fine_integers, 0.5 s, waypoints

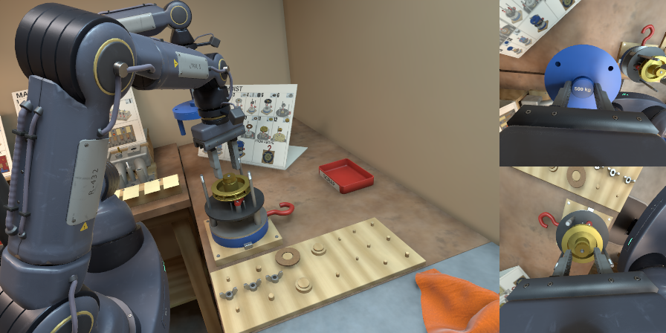R 383 86 201, 0 0 -100, -91 -42 0, 42. L 372 346 313, 0 0 -100, 0 -100 0, 43. Base. Camera 300 -563 525, 18 87 -45, 95 -28 -16
38270,8610,20143,-26493,16854,47,4169,37179,34624,31276,-31404,13,16,4334,0,0,0

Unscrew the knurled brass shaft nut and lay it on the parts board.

38309,8617,18216,-26470,16810,56,4170,37200,34638,31407,-31418,3,14,3350,9,2,-4
